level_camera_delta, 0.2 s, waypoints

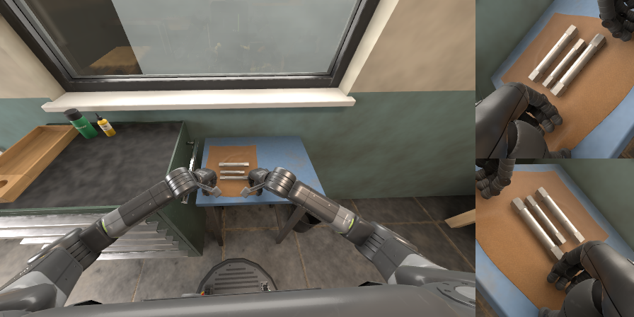R 71 586 343, 0 100 1, -36 -1 93, 31, tips 14 21 124, 21 68 126, 4 65 125, -13 64 121, -28 67 109. L -114 586 343, 0 100 1, -33 1 -94, 29, tips 14 -21 124, 21 -67 125, 4 -64 125, -12 -63 122, -28 -66 109. Base. Head -3 49. Camera 599, 0 75 66, 100 0 0

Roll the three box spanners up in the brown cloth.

R499504499500500500489t501505500i500494500m500495500r500495500l500494500 L501505499500500500481t501494500i500505500m500505500r500505500l500505500 B500500500
